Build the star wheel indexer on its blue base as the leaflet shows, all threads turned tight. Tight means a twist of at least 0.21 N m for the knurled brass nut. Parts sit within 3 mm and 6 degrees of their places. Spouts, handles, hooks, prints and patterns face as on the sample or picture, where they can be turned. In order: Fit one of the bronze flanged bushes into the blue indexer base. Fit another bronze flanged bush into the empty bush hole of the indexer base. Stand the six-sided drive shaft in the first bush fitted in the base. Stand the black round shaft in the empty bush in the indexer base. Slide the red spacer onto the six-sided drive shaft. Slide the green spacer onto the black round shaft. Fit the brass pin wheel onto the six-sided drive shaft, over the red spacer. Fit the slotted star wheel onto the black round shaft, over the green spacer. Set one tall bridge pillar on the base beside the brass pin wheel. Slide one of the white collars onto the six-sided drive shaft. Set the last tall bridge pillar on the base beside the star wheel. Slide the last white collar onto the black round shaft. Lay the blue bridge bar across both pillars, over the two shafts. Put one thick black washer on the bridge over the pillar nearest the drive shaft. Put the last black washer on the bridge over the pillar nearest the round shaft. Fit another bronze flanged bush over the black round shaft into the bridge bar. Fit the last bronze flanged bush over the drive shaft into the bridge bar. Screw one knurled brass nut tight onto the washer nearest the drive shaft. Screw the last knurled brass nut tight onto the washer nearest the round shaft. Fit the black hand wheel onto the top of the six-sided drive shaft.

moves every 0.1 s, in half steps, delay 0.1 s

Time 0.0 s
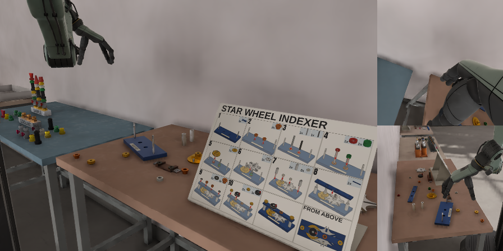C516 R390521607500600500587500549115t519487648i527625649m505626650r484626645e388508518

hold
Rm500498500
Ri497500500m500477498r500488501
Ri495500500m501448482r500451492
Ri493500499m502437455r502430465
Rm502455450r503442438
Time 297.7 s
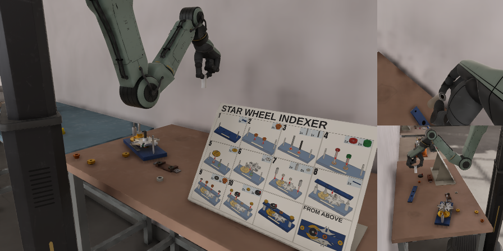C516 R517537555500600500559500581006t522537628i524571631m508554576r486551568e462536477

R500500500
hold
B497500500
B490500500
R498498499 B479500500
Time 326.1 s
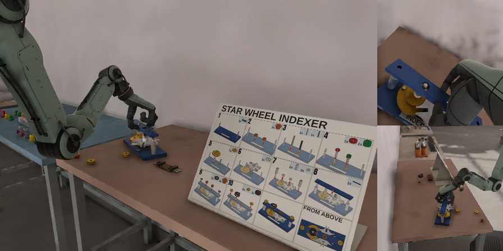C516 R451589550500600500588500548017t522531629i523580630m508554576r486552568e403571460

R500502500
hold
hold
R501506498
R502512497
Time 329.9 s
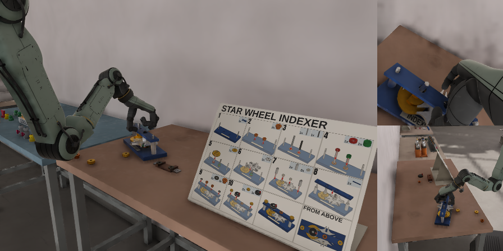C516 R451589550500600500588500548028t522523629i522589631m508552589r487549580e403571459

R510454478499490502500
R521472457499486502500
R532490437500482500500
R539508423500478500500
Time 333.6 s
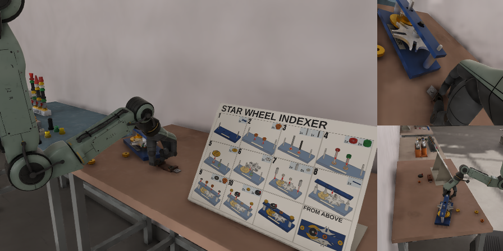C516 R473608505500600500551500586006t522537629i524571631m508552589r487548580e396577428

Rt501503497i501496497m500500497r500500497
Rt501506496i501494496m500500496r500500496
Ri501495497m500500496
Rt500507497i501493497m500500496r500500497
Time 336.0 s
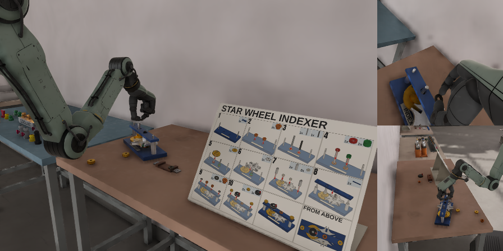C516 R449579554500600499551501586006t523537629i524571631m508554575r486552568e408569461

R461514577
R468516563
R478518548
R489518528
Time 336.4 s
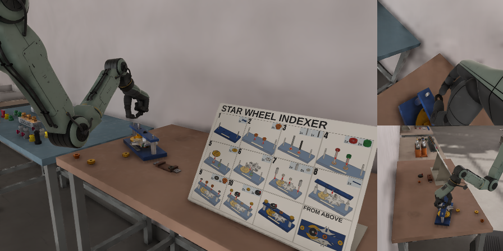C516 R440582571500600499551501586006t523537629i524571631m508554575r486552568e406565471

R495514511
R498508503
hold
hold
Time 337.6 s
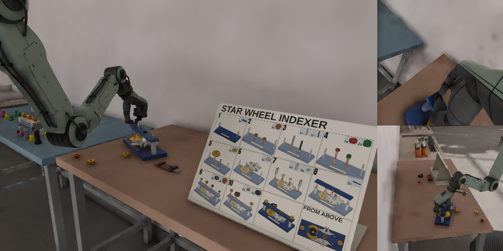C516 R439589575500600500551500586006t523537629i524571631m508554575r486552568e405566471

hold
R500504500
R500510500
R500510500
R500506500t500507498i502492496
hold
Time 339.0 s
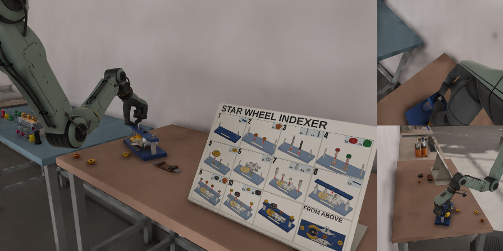C516 R439591576500600500551500586008t523536629i525572631m508554575r486552568e405566471

Rt500495500i499508500m500499507r500499506
Rt500498500m500500507r500499506
Rm500500507r500499506
Rm500499506r500498505
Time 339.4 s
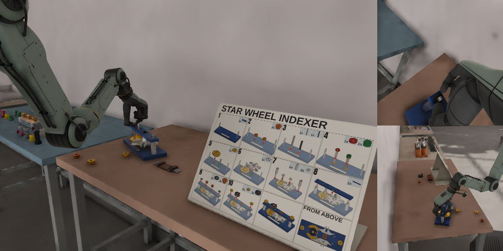C516 R439591576500600500551500586016t523531629i524579631m508553582r487551574e405566471

Rt500501500m500499505r500498504
hold
hold
R500488500t500498500i499502500
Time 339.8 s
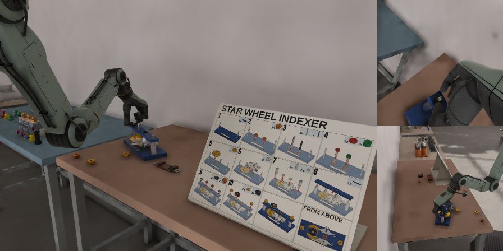C516 R439591576500600500551500586014t522532629i523580631m508552589r487548579e405566471

R501474498
R508462488500502500500
R515458474
R527462451500504500500
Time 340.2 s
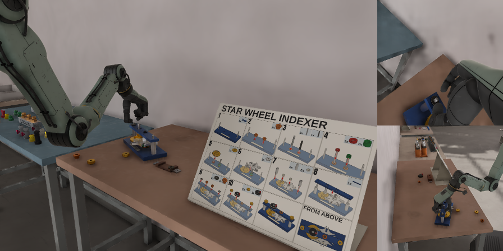C516 R439586574500600500552500586017t522531629i523582631m508552590r487548579e406565471

R540472428
R549484415499504502500
R553492408499506502500
R555498405497506501500
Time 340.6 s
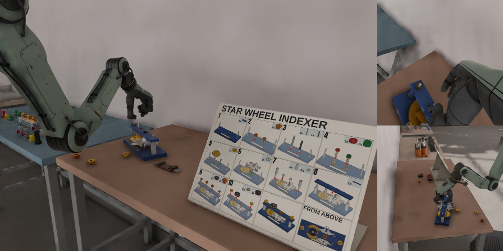C516 R449579558500600501554500584017t522530629i523582631m508552590r487548580e408569462

R553502405498504499500
R553506405498504499500
R553510405497506501500
R554514407497506501500
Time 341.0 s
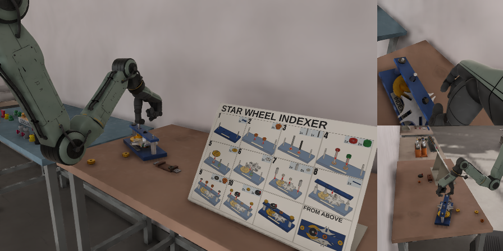C516 R459579540500600501557499582017t522530629i523582631m508552590r487548580e409572452

R553516408500506500500
R553520408500506500500
R552524407498506499500
R549530410
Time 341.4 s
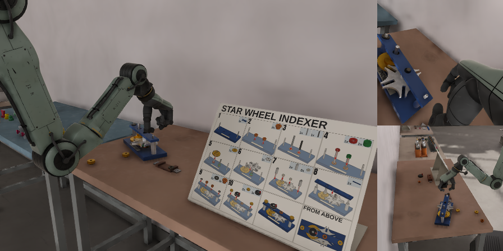C516 R471583519500600501560499580017t522530629i523582631m508552590r487548580e407575441

R549538415498504499500
R543546423497506501500
R536552435498506499500
R525552454498504499500
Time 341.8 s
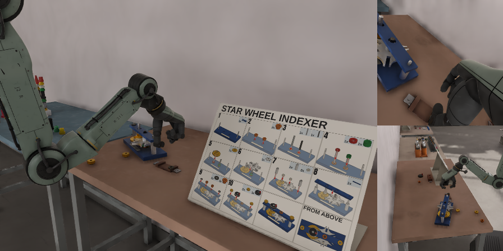C516 R482592498499600500564500577017t522530629i523582631m508552590r487548580e402577431

R516550472498504499500
R508538488
R502524497
R500510500
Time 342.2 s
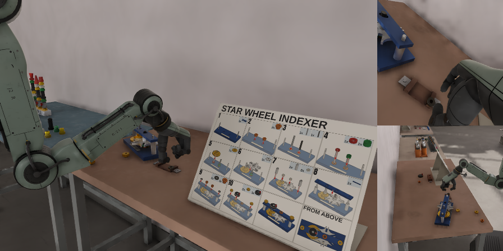C516 R485601493500600500565500576017t522530629i523582631m508552590r487548580e399577429

hold
R500500500
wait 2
R496504502
R494512506
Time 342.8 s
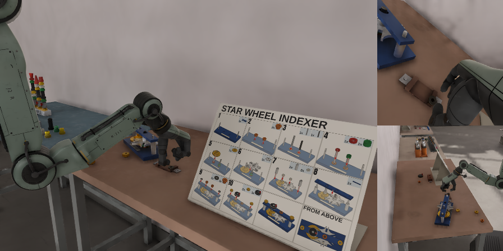C516 R485603493500600500565500576017t522530629i523582631m508552590r487548580e399577429

R494520506
R496524502
R497520501
R499512502
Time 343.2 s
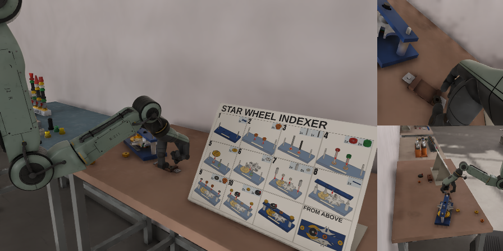C516 R484607494500600500565500576017t522530629i523582631m508552590r487548580e397577428

hold
hold
Rt500502500i500498500
Rt500505500i501495500
Ri501495500
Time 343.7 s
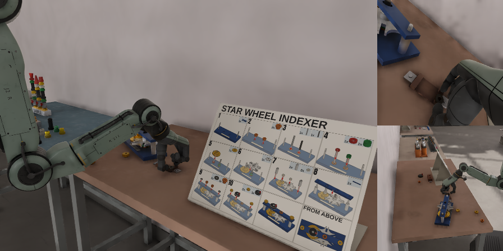C516 R484608494500600500565500576016t522531629i523580631m508552590r487548580e397577428

Ri501495500
Rt500502500i501495500
Ri500495500
Rt500502500i500495500
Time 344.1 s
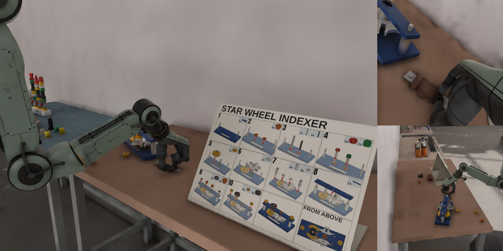C516 R484608494500600500565500576007t523536629i524573631m508552590r487548580e397577428

Rt500503500i500495500
Rt500500499i500499499
Rt500503498i501497498m500500498r500500498
Rm500500496r500500497
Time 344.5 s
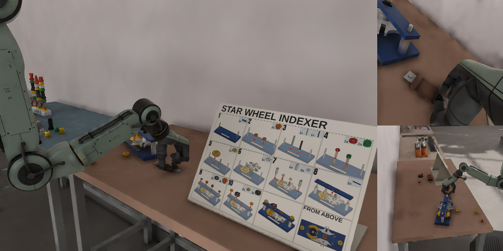C516 R484608494500600500565500576006t522536629i524571631m508552589r487548579e397577428

Rt501505498i501496498r500500496
Ri501495498m500500496r500500496
Rt500504499i500497499m500500496r500500497
Rm500500496r500500497
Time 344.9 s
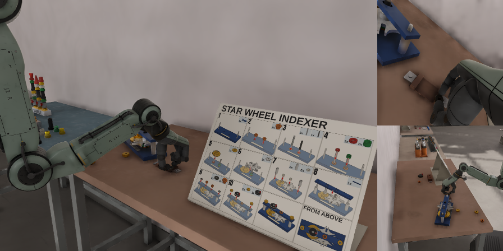C516 R484608494500600500565500576006t522536629i524571631m508552584r487548574e397577428

Rm500500497r500501497
Rm500501497
hold
hold
hold
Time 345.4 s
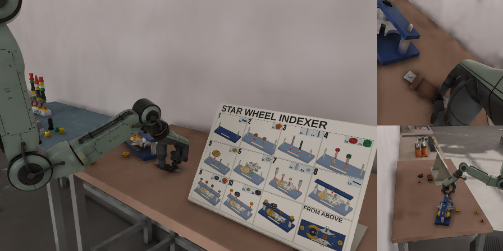C516 R484608494500600500565500576006t522537629i524571631m508553579r487549571e397577428

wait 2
R500492500
R498480503
R492464516
R482456531
R472448546t501504498i501496498r500501500
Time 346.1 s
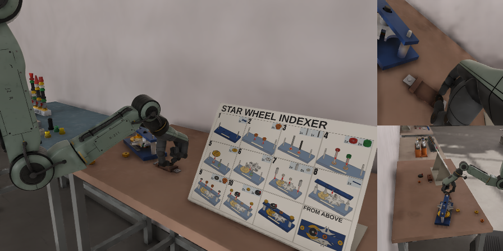C516 R483602496500600500565500576006t522537629i524571631m508553579r487549571e398577430

R464444562i501495498r500501499
R460444572t501505498m500500498r500501498
R459448573t501506497i501494497r500501498
R458454571t501507497m500500498r500501498
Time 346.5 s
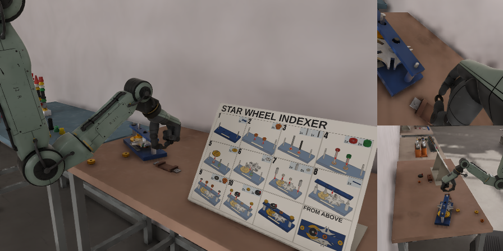C516 R476592508501600500565500576006t522536629i524571631m508553579r487550570e402576434

R462462566i501493497m500501498
R468476556r500501499
R476490544
R485502526
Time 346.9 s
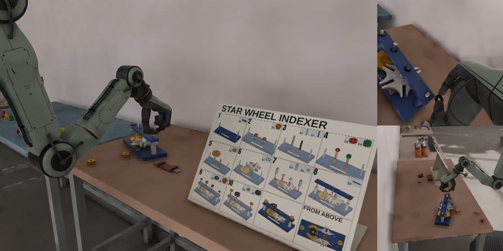C516 R467584524501600499565500576007t522536629i524571631m508554576r487552568e406575443

R492510512i501494497r500500499
Rt501504498i501496498
R500502500i501497498m500499501r500499501
Rm500499502r500499502
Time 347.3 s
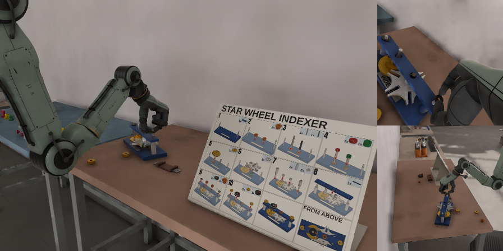C516 R465585526500600500565500576007t522536629i524571631m508554576r487552567e406575443

Rm500499503r500499503
R500502500
R500508500
R498516499
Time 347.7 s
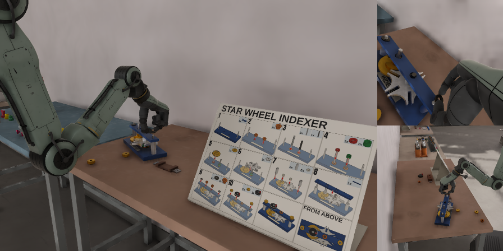C516 R465585526500600500565500576006t523537629i524571631m508553579r487551570e406575443

R498518499
R500514500
hold
hold
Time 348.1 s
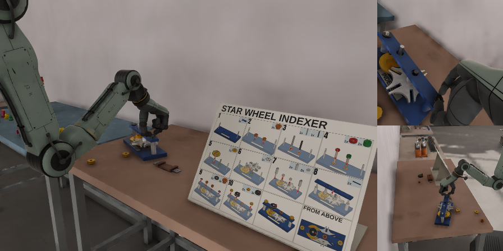C516 R465588526500600500565500576006t523537629i524571631m508553579r487551570e404575442

R500500500
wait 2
R500506500
R500510500
R500508500
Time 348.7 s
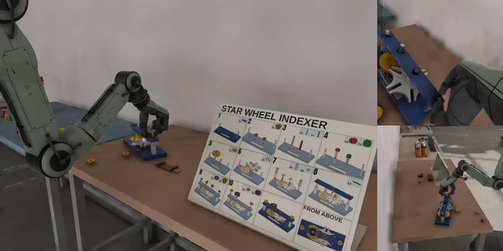C516 R465590526500600500565500576006t523537629i524571631m508553579r487551570e404575441

R500506500
hold
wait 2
Rt500502499i500498499
Rt500501500i500499500
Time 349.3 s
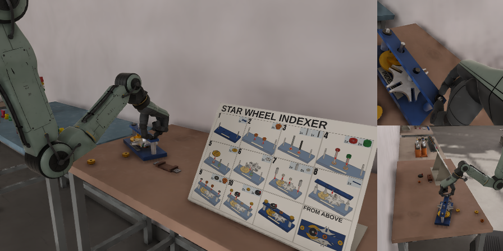C516 R465591526500600500565500576006t523537629i524571631m508553579r487551570e404575441

Rt500499500i500501500
hold
Rt500498500i500502500
Rt500496500i499506500m500499505r500499504
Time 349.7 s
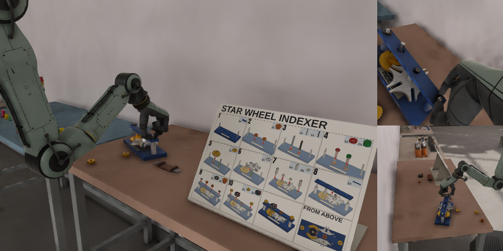C516 R465591526500600500565500576007t523536629i524572631m508553579r487551570e404576441

Rt500495500i499508500m500500507r500499506
Rt500498500m500500507r500499506
Rm500500505r500499505
Rm500500503
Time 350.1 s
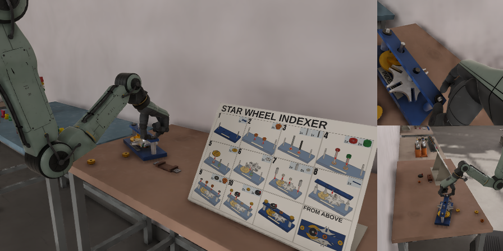C516 R465591526500600500565500576015t523532629i523580631m508553587r487549577e404576441

Rm500500502
Rr500500501
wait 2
R500488500t499497500i499503500
R501476498t500496500i499504500
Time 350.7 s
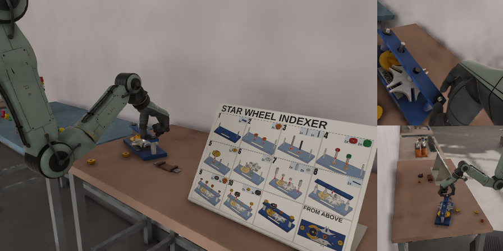C516 R465590526500600500565500576015t523532629i523580631m508552589r487549579e404575441

R509474497500504500500
R523478494500510500500
R546486485500516500500
R568494477500522500500
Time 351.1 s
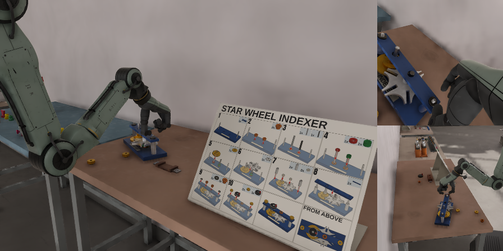C516 R468586525500600500568500573021t522528629i522584631m508552589r487549579e406575443

R585502470500528500500
R597506466500532500500
R601508463500532500500
R601510466498532499500
